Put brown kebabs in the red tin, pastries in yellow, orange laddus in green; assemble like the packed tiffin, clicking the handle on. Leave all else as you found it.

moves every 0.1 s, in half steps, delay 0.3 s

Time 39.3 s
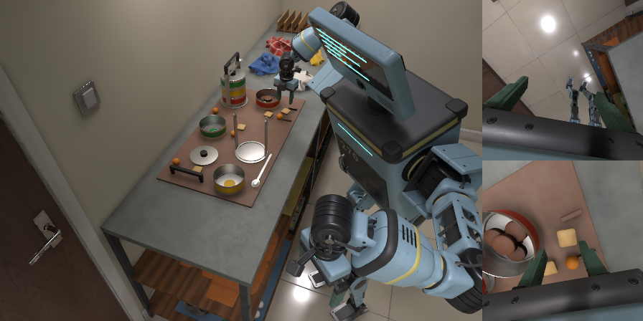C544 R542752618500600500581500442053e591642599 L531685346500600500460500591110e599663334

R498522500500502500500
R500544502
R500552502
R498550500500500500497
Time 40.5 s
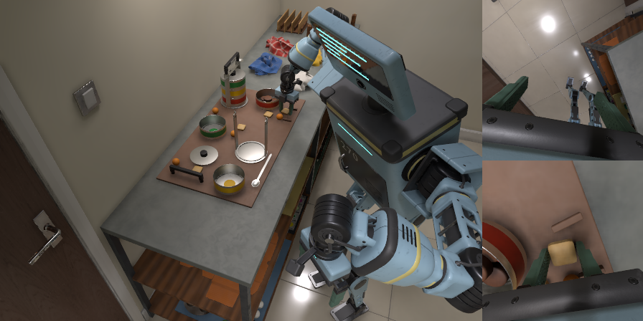C544 R542768618500600500580500440044e583650604 L531684346500600500460500591110e599663334

R500500500500500500497
hold
R500500500500500500497
hold
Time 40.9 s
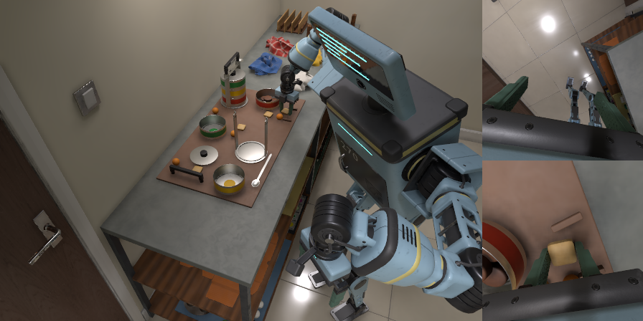C544 R542768618500600500580500440041e583649604 L531684346500600500460500591110e599663334

hold
hold
R500474500500498500500e519488492
R498444500500498500497e535472482
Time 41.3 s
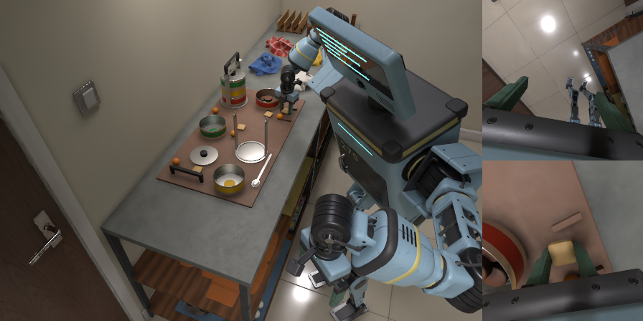C544 R542768618500600500580500440036e583649604 L531684346500600500460500591110e599663334

R494420499500498500496e540462475
R488410496500496500500e536458472
R477408493500494500500e528462473
R465414489e515470478
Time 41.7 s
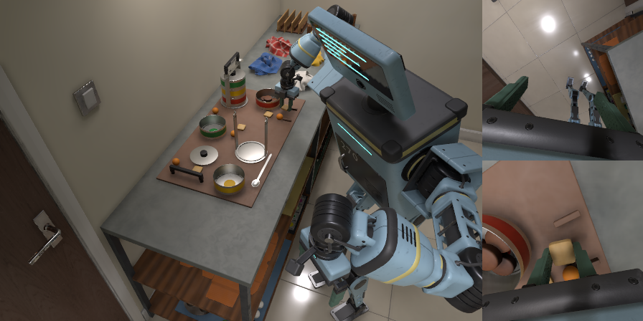C544 R542760618500600500581500441034e587647602 L531685346500600500460500591110e599663334

R453424486500496500500
R444432484500494500500
R434442481
R426454478498496500500
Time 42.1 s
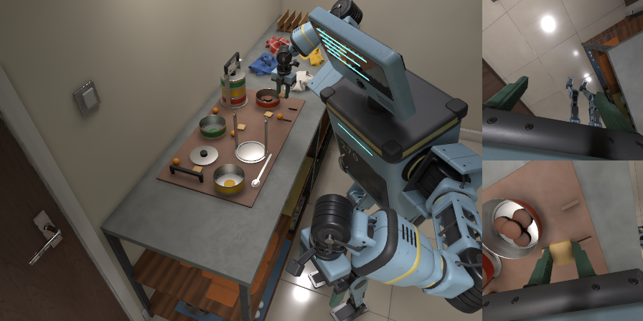C544 R536740616500600500583500444033e593638597 L531685346500600500460500591110e599663334

R418466477500494500500
R412474476500496500500
R409482474500496500500
R405490471500494500500
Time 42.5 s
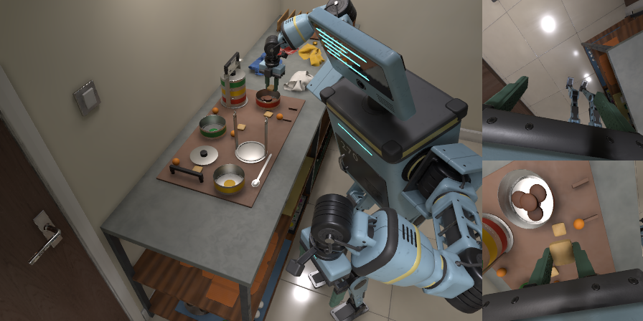C544 R521728611500600500585500447033e587635596 L531684346500600500460500591110e599663334

R403496469
R402498467500496502500
R406500461500494502500
R409500454500494500500
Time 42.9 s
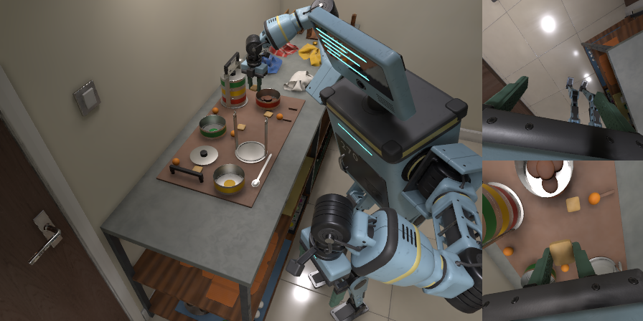C544 R500724605501600500587500450033e572637598 L531684346500600500460500591110e599663334

R416500447500496500500e431546505
R426500438500496502500
R435500427500494502500
R444502418500494502500
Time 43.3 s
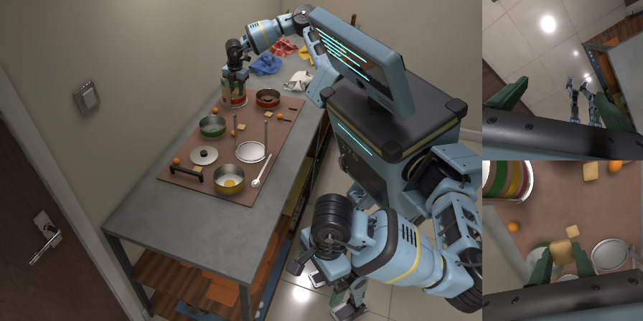C544 R480724596501600500589499454033e554645600 L531684346500600500460500591110e599663334

R459500414500496502500
R471498411500496500500e455528486
R482498407500496500500e457500476
R491498400500494502500
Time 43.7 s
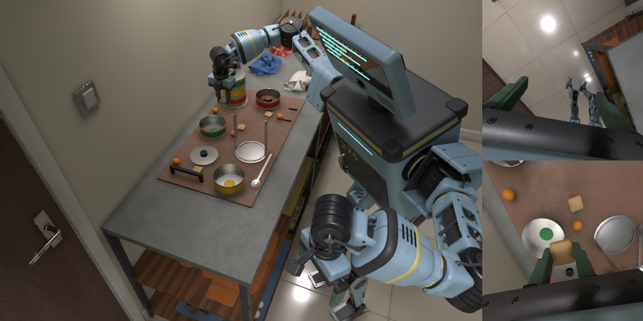C544 R466724579500600500590500457033e541655600 L531685346500600500460500591110e599663334

R502498397500494502500
R512500397498494502500
R518500395498494502500
R522502398498494500500
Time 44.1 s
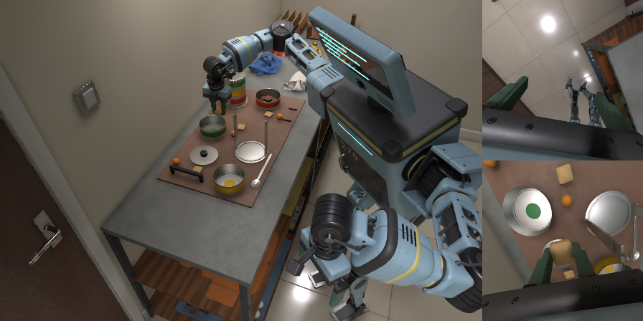C544 R463724558500600501592500461033e531656595 L531684346500600500460500591110e599663334

R522508398
R521514400498496500500
R521522404498494502500
R520530410500494502500
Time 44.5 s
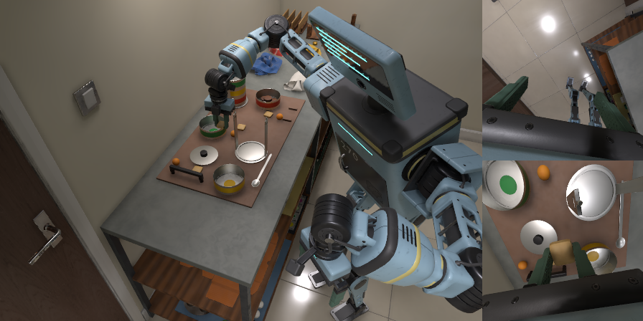C544 R467725535500600501594500465033e523648585 L531684346500600500460500591110e599663334

R517540420500494500500
R513550429498496500500
R511560445498496500500
R509566461e465530463
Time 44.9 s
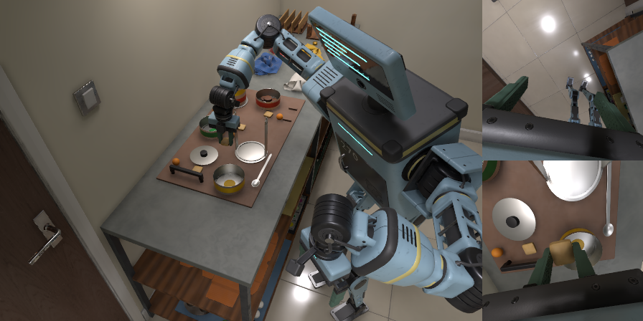C544 R472731514500600501595500469033e514642571 L531684346500600500460500591110e599663334

R505566476498496502500e468544480
R502560488e475542489
R501536496500498500500e487520492
hold
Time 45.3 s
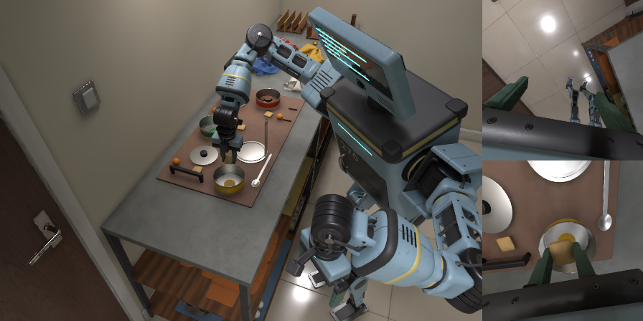C544 R475745503500600501596500471033e506644559 L531685346500600500460500591110e599663334

hold
R500500500
R500504500
R500520500
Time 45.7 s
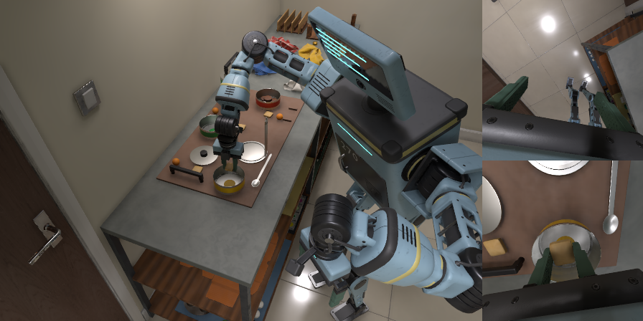C544 R475752502500600500596500473033e502650557 L531684346500600500460500591110e599663334

R500540500e487528494
R500552500e484540498
R500552500e484540496
R500544500
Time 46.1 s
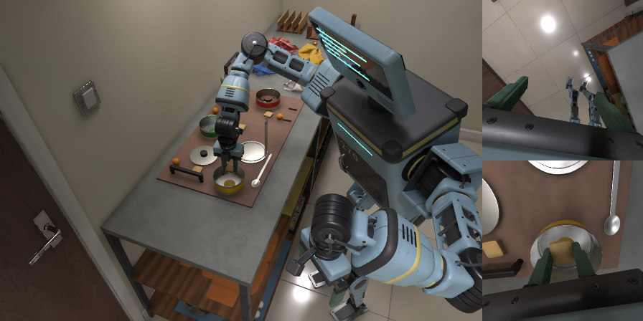C544 R475755502500600500596500473033e501650556 L531684346500600500460500591110e599663334

R500534500
R502522500
R500510500500500502513
hold
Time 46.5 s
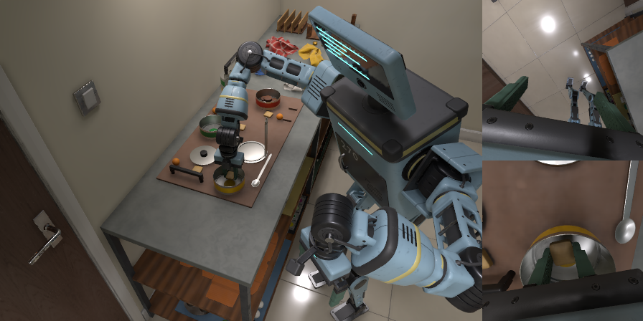C544 R475765502500600500596500473033e498658555 L531684346500600500460500591110e599663334

R500500500500500500500
hold
hold
hold
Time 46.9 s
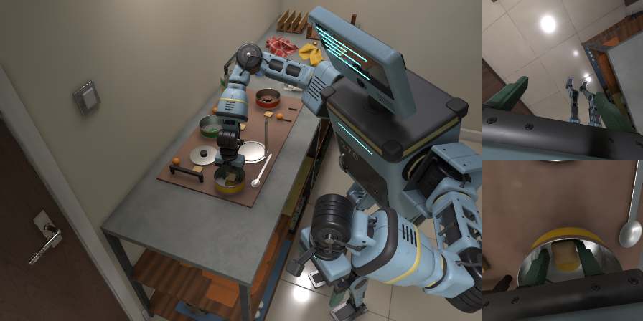C544 R475768502500600500596500473046e497660554 L531684346500600500460500591110e599663334

R500474500
R500448500
R498436502
R491438505
R464456513
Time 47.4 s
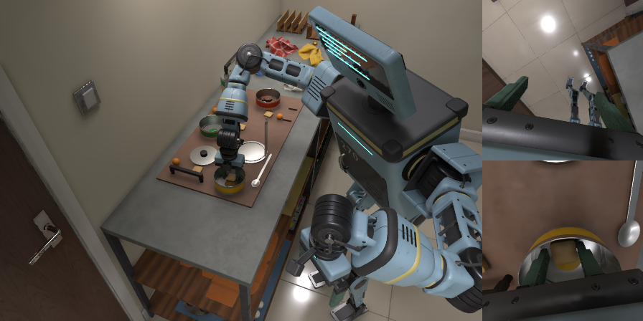C544 R475765502500600500596500473046e498658555 L531685346500600500460500591110e599663334

R436476524500502500507
R417492531
R406496536500502500500
R404500538
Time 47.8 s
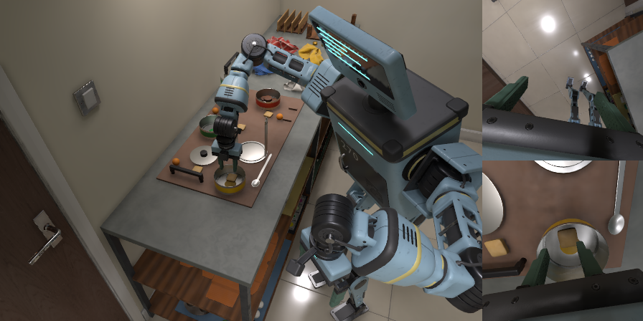C544 R471753503499600500596501473046e502653559 L531684346500600500460500591110e599663334

R406502536502502500500
R421508530502502500500
R441512522
R466510514
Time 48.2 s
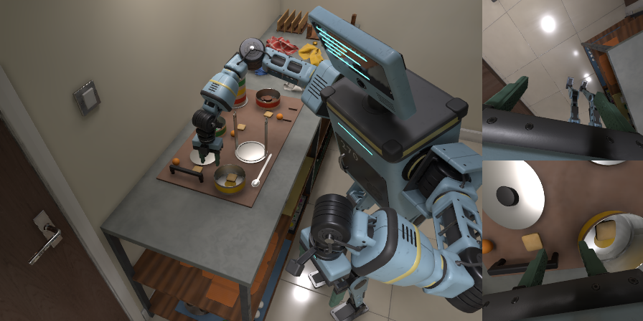C544 R452751510500600500596500471053e499658558 L531684346500600500460500591110e599663334

hold
hold
hold
R500522500500502500500
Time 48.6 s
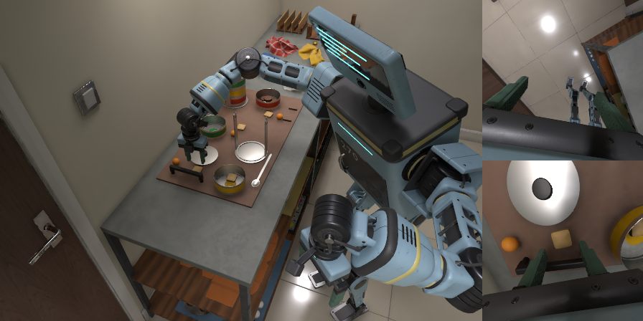C544 R438753515501600500596499471053e496664553 L531685346500600500460500591110e599663334

R500544500e494528497
R500554500
R500550502500500500497
R500540500500500502496
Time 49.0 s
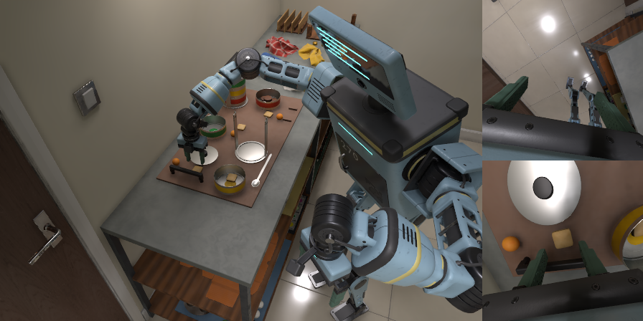C544 R438755515500600500595500470053e496664553 L531684346500600500460500591110e599663334

R500530500
R500518500500500500497
R500508500
R500502500500500500497
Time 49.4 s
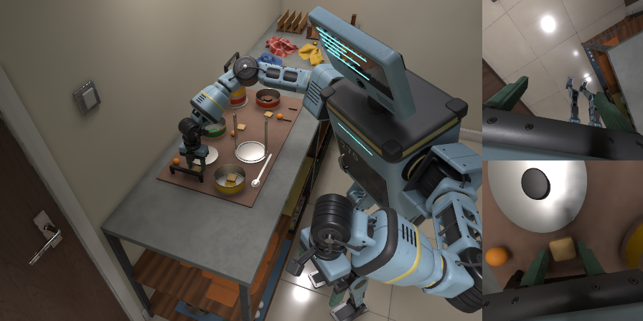C544 R438766515500600500595500470049e494671551 L531684346500600500460500591110e599663334

hold
R500500500500500500497
hold
R500500500500500500497
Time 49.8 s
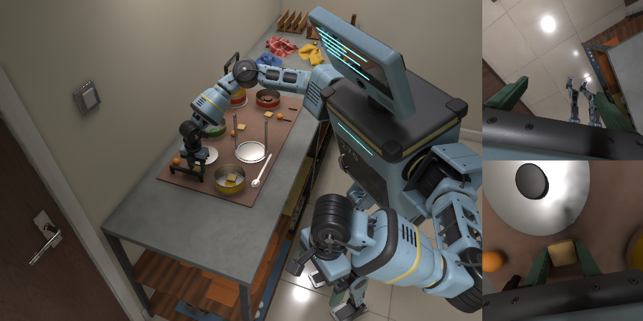C544 R438768515500600500595500470043e494672550 L531684346500600500460500591110e599663334

hold
hold
hold
R500472498500500500497
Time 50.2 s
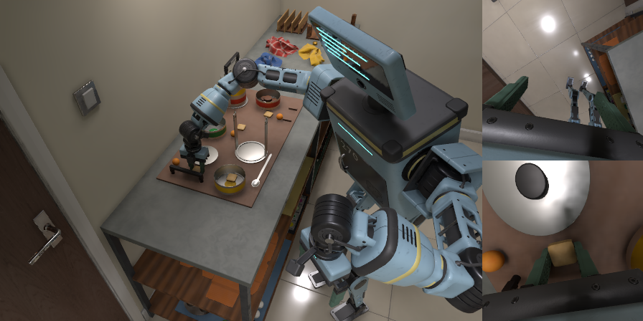C544 R438768515500600500595500470038e494672550 L531684346500600500460500591110e599663334

R503444496500500500496
R513428490
R529426480500498500500
R547436466
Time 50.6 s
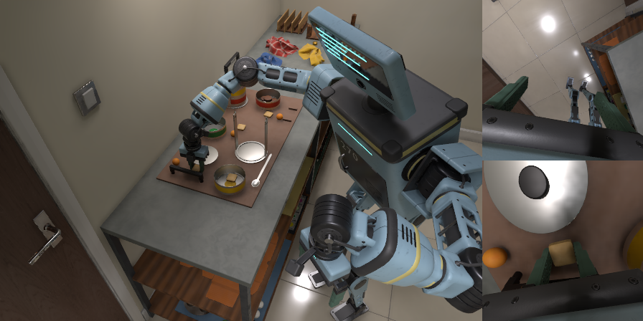C544 R438764515500600500595500470035e494671551 L531685346500600500460500591110e599663334

R563454452e517458512
R574474443500498498500
R581490438
R583502438e501486490
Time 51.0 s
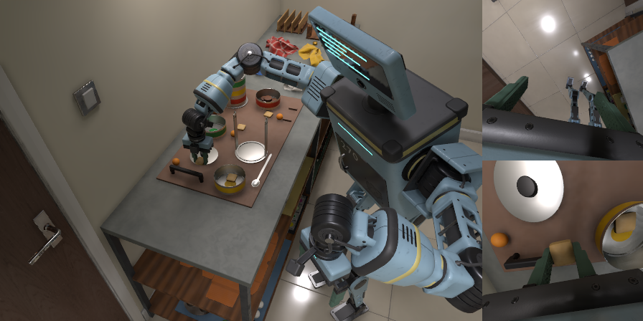C544 R446750509499600500596501471034e498660554 L531684346500600500460500591110e599663334

R581508440498498500500e497500492
R565518450e493508489
R545524464e489520489
R525520481e492520497
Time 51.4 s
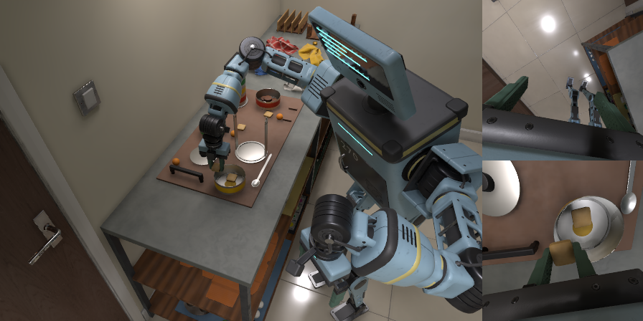C544 R464748496500600501596500472034e499654554 L531685346500600500460500591110e599663334

Re497512504
hold
hold
hold
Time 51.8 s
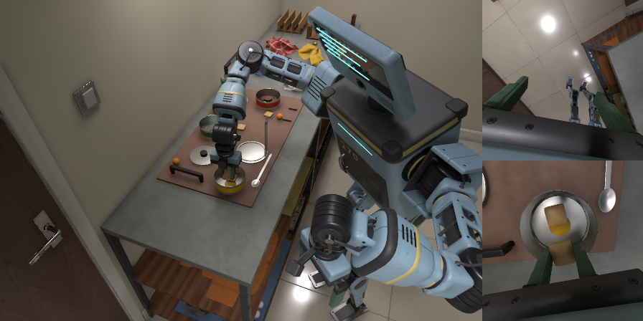C544 R473752490500600500596500472034e498657552 L531684346500600500460500591110e599663334

hold
R500522500
R498546500
R498556500
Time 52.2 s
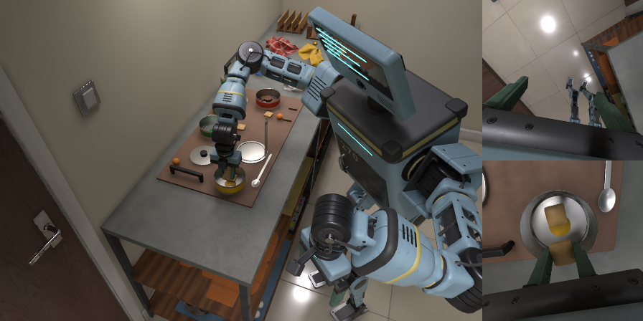C544 R473752490500600500596500472034e498657552 L531684346500600500460500591110e599663334

R500552500
R500544500
R500532500
R500518500
